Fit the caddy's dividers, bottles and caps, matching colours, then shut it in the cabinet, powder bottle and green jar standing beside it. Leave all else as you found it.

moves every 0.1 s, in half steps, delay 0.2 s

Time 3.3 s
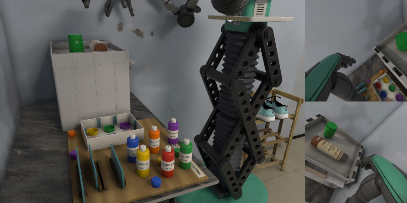C522 R462505548500600501405501469096t515488623i521606624m504606625r487607622l472604602e545507583 L463497446501600500595499531096t515512623i521394624m504394625r487393622l472396602e549487411

hold
R504504495498500499500
R513522479488498493500e515508496
R532550454472494484500e536518489
R555576432455494474500e560526482
R580588412438498462500e584528477
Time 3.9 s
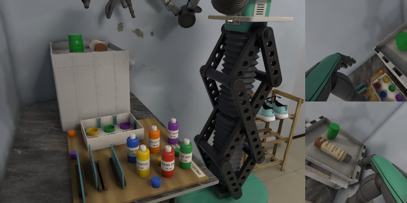C522 R464508544504600495405502468096t515488623i521606624m504606625r487607622l472604602e546508583 L463497446501600500595499531096t515512623i521394624m504394625r487393622l472396602e549487411

R598584404426504453500e601526475
R606568407418514447500e613518471
R603548422417522444500e617510469
R589530444423528446500e611498470
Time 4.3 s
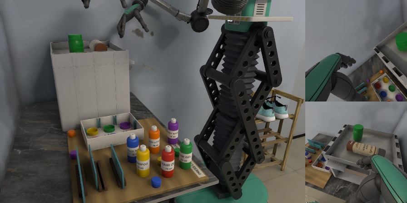C522 R483525524531581451407514465096t515488623i521606624m504606625r487607622l472604602e562513579 L463497446501600500595499531096t515512623i521394624m504394625r487393622l472396602e549487411

R569516467436530453500e597490472
R546508484451528462500e575488479
R526504495469518475500e547490487
R511502498487508488500
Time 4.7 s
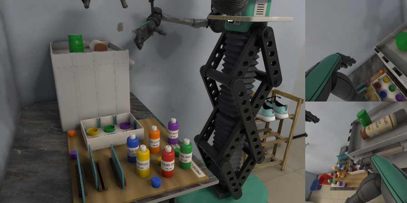C522 R500529512538532413410532472096t515488623i521606624m504606625r487607622l472604602e586513573 L463497446501600500595499531096t515512623i521394624m504394625r487393622l472396602e549487411

hold
hold
R500500500500500500500
hold
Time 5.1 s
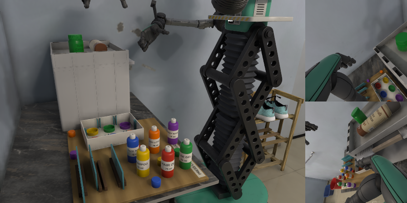C522 R503529512535520408411537474096t515488623i521606624m504606625r487607622l472604602e592512571 L463497446501600500595499531096t515512623i521394624m504394625r487393622l472396602e549487411

R500504500 L500502500
R500512500e497510510 L500512500e500520507
R500524500e498520516 L500524500e499538512
R502536501e498534516 L502538501e499552512
R500542500e498538513 L500542500e497554510
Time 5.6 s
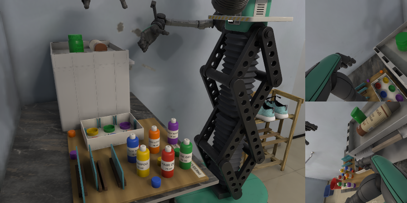C522 R502530511535520408411537474096t515488623i521606624m504606625r487607622l472604602e592512572 L463498446501600500595500531096t515512623i521394624m504394625r487393622l472396602e549488411

R500550500e497540510 L500552500e500558510
R500548500e498540509 L500550500e501556508
R500546500e497538508 L500546500e500554507
R500544500e498538506 L500542500e498550506
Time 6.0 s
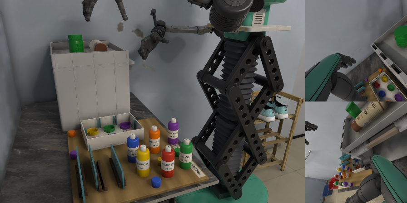C522 R503540512535520408411537474096t515488623i521606624m504606625r487607622l472604602e591520575 L463508446501600500595499531096t515512623i521394624m504394625r487393622l472396602e549500414

R500540500501500498500e498538506 L500538500e495548504
R501538498e498538506 L500540500e495548504
R500540500e498538506 L500542500e494550505
R500544500e499538504 L500544500e495550506
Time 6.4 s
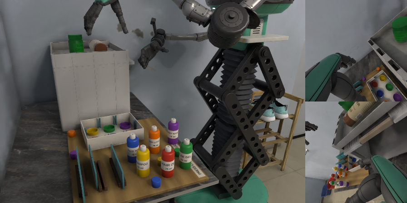C522 R503550512535520408411538474096t515488623i521606624m504606625r487607622l472604602e591528576 L463517446501600500595499531096t515512623i521394624m504394625r487393622l472396602e549511415

R500540500e499536504 L500540500e494548505
R500540500e499536504 L500540500e494548505
R500540500e499536504 L500540500e494550505
R500540500e499536504 L500542500501500498500e492550504
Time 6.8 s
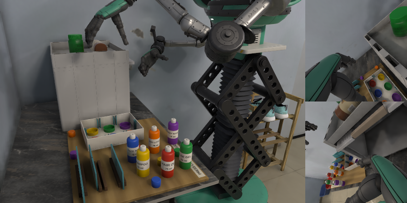C522 R503559511535520409411538474096t515488623i521606624m504606625r487607622l472604602e591536577 L463527446501600500595499531096t515512623i521394624m504394625r487393622l472396602e548522416

R500540500e498536506 L500542500e492550504
R500542500e498536506 L500540500e492552504
R500542500e499536504 L500540500e494554505
R500540500e499534504 L500538500e492552507
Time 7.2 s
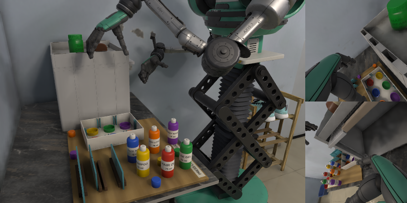C522 R503567511535520409411538474096t515488623i521606624m504606625r487607622l472604602e590544578 L463536446502600500595498531096t515512623i521394624m504394625r487393622l472396602e547533417

R500536500e498532506 L500536500e492552507
R500528500e500530507 L500528500499500502500e488548506
R500518500e500524507 L501516498e488538509
R500506500499500502500e500510507 Le493520510
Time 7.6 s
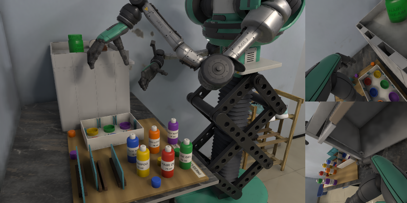C522 R503576511535520409411538474096t515488623i521606624m504606625r487607622l472604602e590551579 L463544446501600500595498531096t515512623i521394624m504394625r487393622l472396602e545544418

hold
L502500501
hold
hold
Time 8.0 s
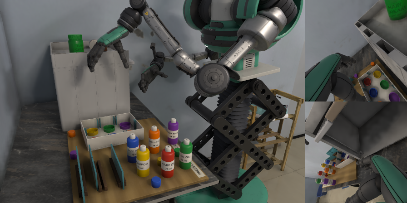C522 R502578511535520408411537474096t515488623i521606624m504606625r487607622l472604602e590554581 L463545446501600500595500531096t515512623i521394624m504394625r487393622l472396602e544549419

hold
B496504494
B488512482
B480522468
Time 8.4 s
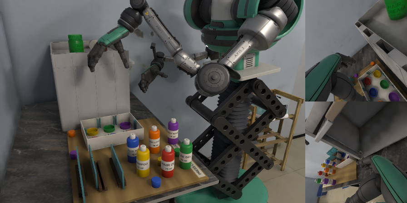C522 R503578511535520408411537474096t515488623i521606624m504606625r487607622l472604602e590554581 L463546446501600500595499531096t515512623i521394624m504394625r487393622l472396602e544549419

B474529458
B470534452
B469534451
B471532454
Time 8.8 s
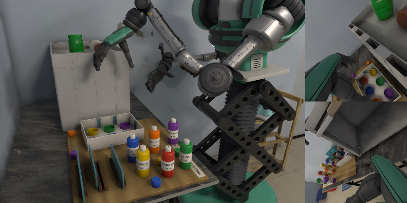C522 R513578513527520406409537481096t515488623i521606624m504606625r487607622l472604602e606554575 L469546451501600500597499523096t515512623i521394624m504394625r487393622l472396602e547549418

B476526461
B483519472
B491509486
hold
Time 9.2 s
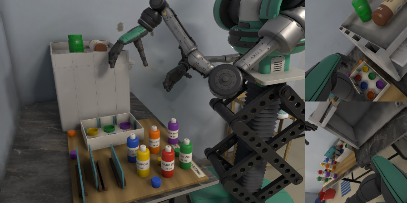C522 R532578513514520403407537494096t515488623i521606624m504606625r487607622l472604602e632554562 L480546458500600500600500510096t515512623i521394624m504394625r487393622l472396602e553549414

hold
hold
hold
hold
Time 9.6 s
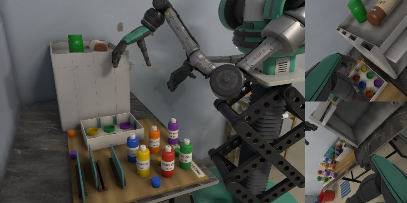C522 R535578513512520403407537496096t515488623i521606624m504606625r487607622l472604602e637554559 L481546459501600500600499507096t515512623i521394624m504394625r487393622l472396602e553549414

hold
hold
hold
hold
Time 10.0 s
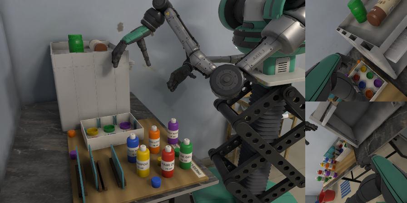C522 R535578513512520403407537496096t515488623i521606624m504606625r487607622l472604602e637554559 L482546459501600500600499507096t515512623i521394624m504394625r487393622l472396602e553549414

hold
hold
Lr500504501
Li501500500m501500500r500524499l501512505
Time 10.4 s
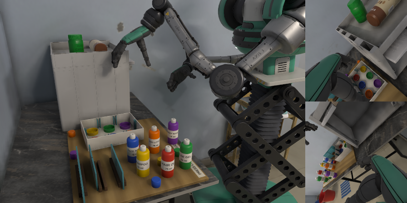C522 R535578513512520403407537496096t515488623i521606624m504606625r487607622l472604602e637554559 L481546459501600500600499507096t515512623i521394624m504394625r487393622l472396602e553549414

Li502500500m502500500r501557481l505543504
Li502500500r502558455l507562480
Lr503536451l505548456
Lr501510470l502519460
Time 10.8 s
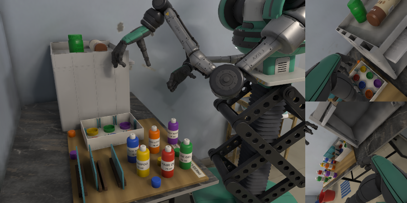C522 R535578513512520403407537496096t515488623i521606624m504606625r487607622l472604602e637554559 L481546459501600500600499507096t515512623i523395624m505394625r488440611l475428609e553549414

Lr501501490l501501477
Ll501500495
L501504498t500496501i500507501m500504500r500499495l500500496
L506520492500496500500t500491501i500512501m500509500e508504479
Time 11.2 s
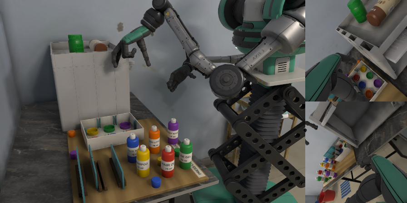C522 R535578513512520403407537496096t515488623i521606624m504606625r487607622l472604602e637554559 L481546459501600500600499507096t515512623i523394624m506394625r490461571l479461562e553549414

L509540484500490500500t500489501i501514500m500512500l500499498e514504458
L513562475500486500500t500487500i501512500m500512500e526514452
L517576470500484500500t500488500i500512500m500512500
L519584467500482500500t500488500i500512500m500512500
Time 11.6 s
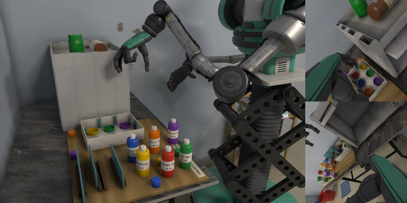C522 R535578513512520403407537496096t515488623i521606624m504606625r487607622l472604602e637554559 L483552457501600499599500512080t515502624i524409625m506405625r490460566l479461560e555550409

L519584467500482500500t500489500i500505500m500512500
L519586467500482500500t500495500i500504500m500505500
L518586466500480500500t500497500m500504500
L518584466498480499500m500501500
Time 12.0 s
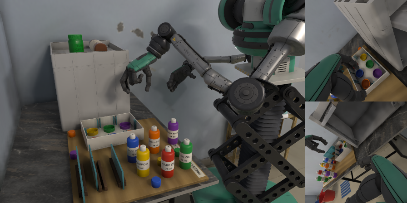C522 R535578513512520403407537496096t515488623i521606624m504606625r487607622l472604602e637554559 L487570450501600500597499525052t515487624i524421625m506420625r490460566l479461560e565557403

L517574470498484499500t500492499i500505499m500505499r500500498l500500498e539514481
L512558477500488500500t500498500i500499500m500501500r500501500l500500499
L509540484500492500500i500499500r500500501l500500501
L506520492500496500500r500500501l500500501
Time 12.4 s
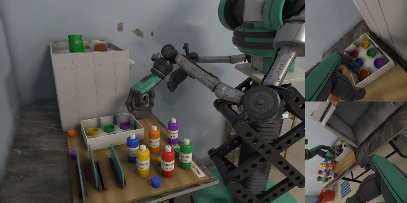C522 R535578513512520403407537496096t515488623i521606624m504606625r487607622l472604602e637554559 L491586443501600499593499537043t515482624i524425625m506423625r490460565l479461559e575561399

hold
hold
L500518503
L500536503
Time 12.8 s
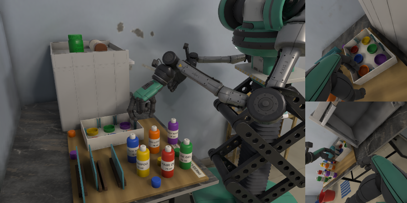C522 R535578513512520403407537496096t515488623i521606624m504606625r487607622l472604602e637554559 L491590442501600500592499539046t515484624i524423625m506423625r490460566l478461560e578562398

L502546504
L503542502502498501500
L509526504
L517512507
